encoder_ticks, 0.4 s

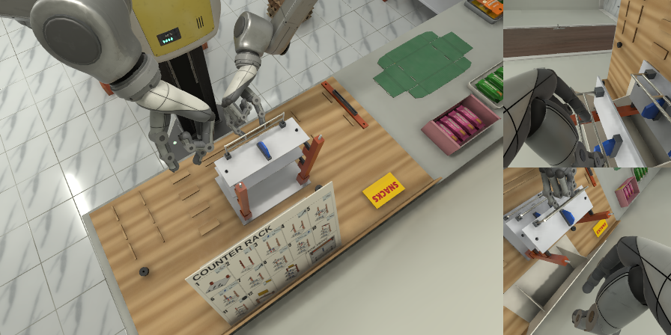R joints 138 69 -111 114 117 -56 -38, 608 -192 1284, 46 -39 -80, 6 91 -41, 14, tips 15 30 134, 17 72 135, 7 47 81, -11 43 71. L joints 123 45 -137 141 -15 -54 78, 516 -4 1090, 81 0 -58, -3 100 -4, 29, tips 13 -18 134, 17 -80 135, 7 -48 68, -11 -46 60. Torso joints 733. Base. Camera 832 -191 1701, -33 19 -92, 54 84 -2
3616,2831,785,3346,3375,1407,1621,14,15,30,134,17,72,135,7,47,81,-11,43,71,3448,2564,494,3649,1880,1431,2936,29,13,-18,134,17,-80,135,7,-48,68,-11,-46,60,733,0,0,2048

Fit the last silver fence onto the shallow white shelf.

3616,2831,785,3346,3375,1407,1621,13,15,30,134,16,71,135,7,47,81,-11,43,71,3441,2577,506,3634,1899,1491,2943,14,13,-26,133,18,-72,134,7,-48,68,-11,-46,60,733,0,0,2048
